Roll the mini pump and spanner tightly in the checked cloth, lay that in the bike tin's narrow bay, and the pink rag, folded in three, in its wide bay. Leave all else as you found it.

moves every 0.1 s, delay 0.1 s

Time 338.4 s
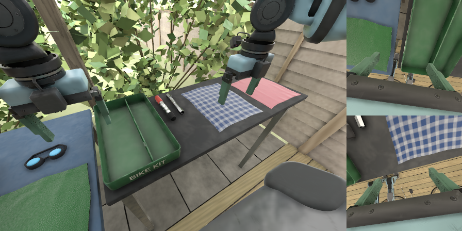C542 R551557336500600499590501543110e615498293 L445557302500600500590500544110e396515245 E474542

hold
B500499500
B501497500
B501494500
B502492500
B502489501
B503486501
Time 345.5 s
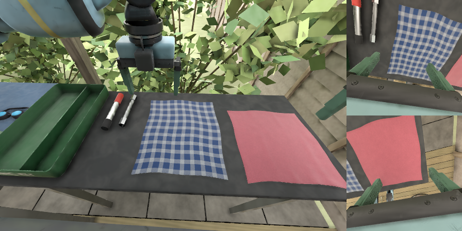C549 R601554297499600502600501493110e634499226 L487555321500600500600500495110e416513295 E503549

R514499491501501501500e507508485
R514500490501500501500e507510485
R514501490501500501500e507511485
R513502490501500502500e508513485
R512503490501500502500e508514485
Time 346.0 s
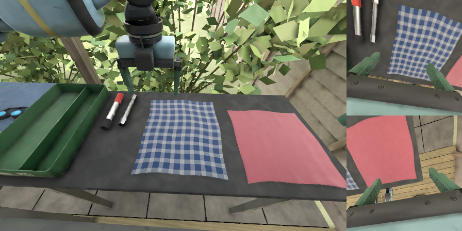C549 R609554292496600504600505492110e638505217 L487555321500600500600500495110e416512295 E503549

R511505489501499502500e508516486
R510506490501498503500e508519486
R507507491501497503500e508521488
R505508492501496503500e508522489
R503509493502496503500
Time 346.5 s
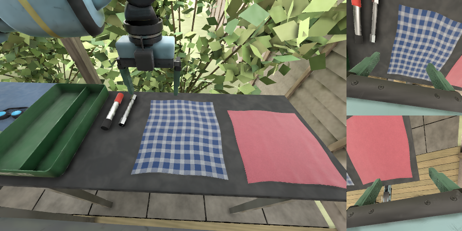C549 R614558286490599507599511497110e642516210 L487555321500600500600500495110e416512295 E503549

R500510495502495503500
R497510496501493503500e506525499
R494510498501492503500e506528502
R492510501502491503500e504526507
R489509502502490502500e504526509
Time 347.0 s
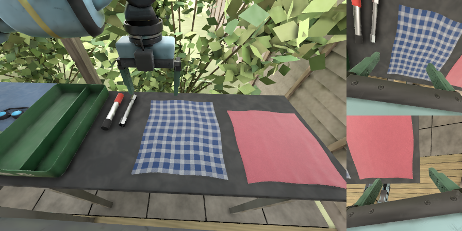C549 R612563285483598508598517511110e645530210 L487555321500600500600500495110e416512295 E503549

R486508503502489502500e503524513
R484506506502488501500e501522516
R482505507502487501500e500520519
R480504508503486500500e500517522
R479502508503485499500e498514524
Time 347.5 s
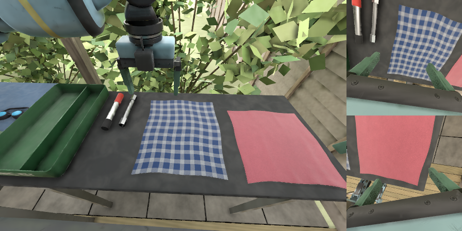C549 R603567288479597508592517534110e646542219 L487556321500600500600500495110e416513295 E503549

R477499509503485498500e497509527
R476498509503485497500e496506527
R477496509503485496500e494503529
R477495508502487496500e494498527
R478494508502491497500e492495527
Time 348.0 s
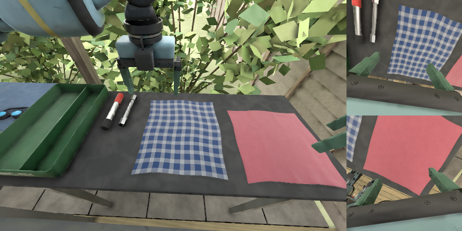C549 R590566293483598507580510559110e643544234 L487555321500600500600500495110e416512295 E503549

R479493507500497497500e494493523
R480494506498504498500e492489523
R481494506497510499500e492488521
R483494505497513500500e493488517
R485494504496515500500e493486515
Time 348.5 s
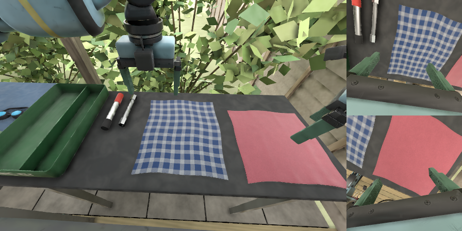C549 R580562296487599505585509551110e639538246 L487555321500600500600500495110e416512295 E503549

R486493503496516499500e493484514
R488494503497515498500e493483512 Le500499500
R489495503497514498500e493484510
R491495503497514498500e492484510
R493494502498513497500e493482507
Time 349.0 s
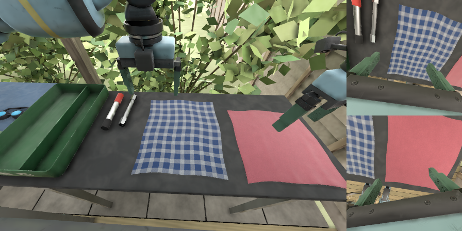C549 R573559298492600501597508524110e635529253 L487555321500600500600500495110e416512295 E503549

R494494501499512497500e495486505
R495495501499512497500e494486505
R497496501499511497500e494486504
R498496501499509498500e495489503
R498497501499507498500e496492503
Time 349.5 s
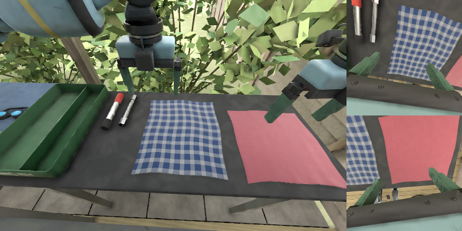C549 R571556299497600500600503503110e632522255 L487555321500600500600500495110e416512295 E503549

R498498501500506498500
R499498500500505499500e498494500
R499498500500504499500
hold
hold
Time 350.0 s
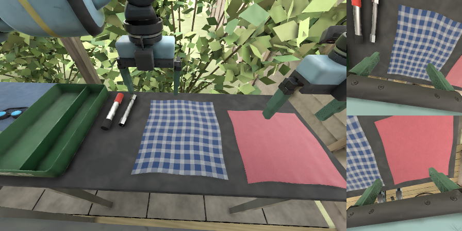C549 R570555299500600500600500494110e631519256 L487555321500600500600500495110e416512295 E503549

hold
R501507507500500500460 L492505503500500500460
R501516516500500500460 L481510508500500500460
R501525526500500500460 L470517513500500500460
R501531533500500500460e492509515 L463521516500500500460
